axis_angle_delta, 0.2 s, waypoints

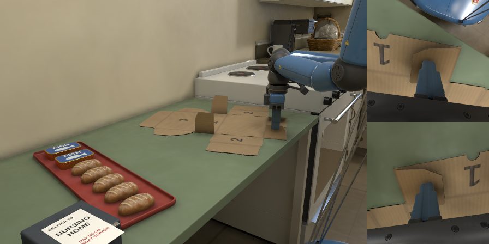R 359 -245 814, 0 0 -100, -12 99 0, 0. L 338 -81 814, 0 0 -100, -12 99 0, 0. Base. Camera 180 1041 1172, 40 -87 -30, -91 -42 -2

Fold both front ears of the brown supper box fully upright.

right position: 0.0 0.1 -0.2; rotation: 0.85 0.38 0.36 0.2; gripper: 0.0
left position: 0.0 0.0 -0.2; rotation: -0.97 -0.21 -0.12 0.2
base: -0.1 0.1 0.0
